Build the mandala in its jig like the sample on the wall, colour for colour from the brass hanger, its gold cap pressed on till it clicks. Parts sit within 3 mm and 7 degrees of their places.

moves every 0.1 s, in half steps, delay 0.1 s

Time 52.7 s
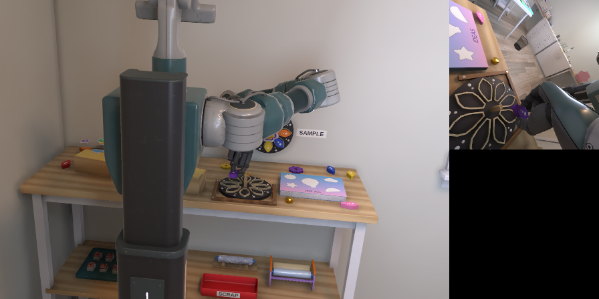C520 R515642585481597488549499413012t514528625i516565626m506544567r490542560l479540554e567568562

R491522499500478500500
R496512499500488500500t501505499i500496499
hold
hold
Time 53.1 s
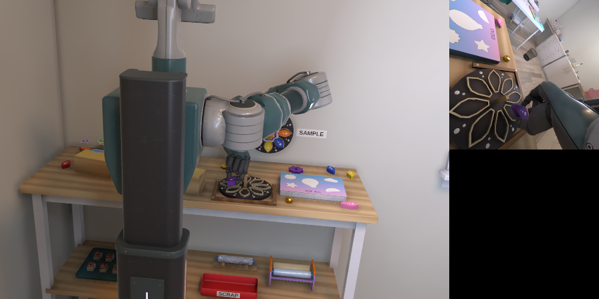C520 R514647584484598485563499423012t514528625i516565626m506544567r490542560l479540554e563570566

hold
hold
R498500499503502500500e501494498
R501504498504506501500e501498498
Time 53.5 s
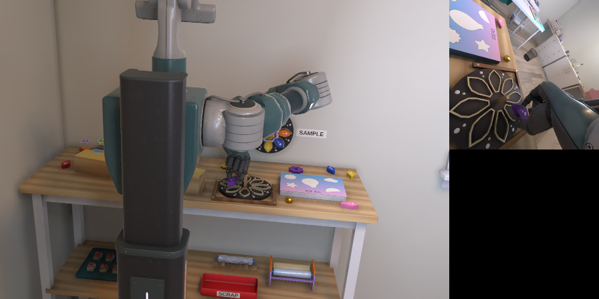C520 R514647584484598486563499423012t514528625i515566626m506544567r490542560l479540554e563570566

R501508498504510501500
R501510498503510500500
R498510499503506500500
R498510499
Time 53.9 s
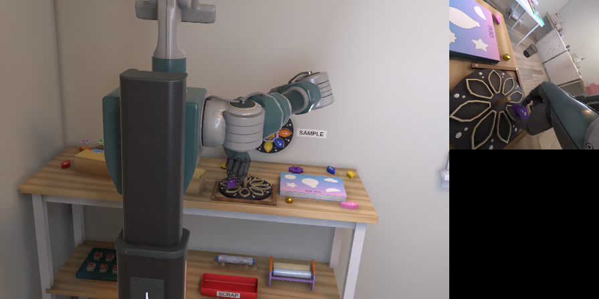C520 R514648585483598489559501419012t514528625i515566626m506544567r490542560l479540554e564570565

R498510499
R498510499
R497508498
R495506496
